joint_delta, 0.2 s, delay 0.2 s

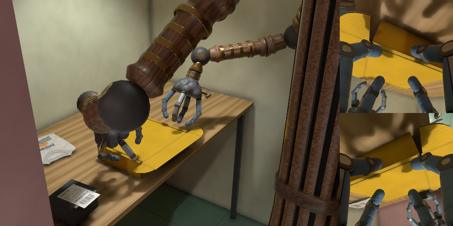R joints 58 41 -109 98 63 -60 -72, 530 -1 113, -3 54 -84, -44 75 50, 77, tips 0 -48 179, 48 0 179, 0 48 179, -48 0 179. L joints 92 56 -121 102 79 -56 -91, 492 309 112, 9 -53 -85, 26 83 -49, 77, tips 0 48 179, 48 0 179, 0 -48 179, -48 0 179. Torso joints 595. Base. Camera -461 1039 829, 64 -64 -43, -71 -70 -1

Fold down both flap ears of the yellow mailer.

R497485522526455442676513t500493500i507500500m500507500r493500500 L499504508531456473698513t500506500i507500500m500493500r493500500 B500500500
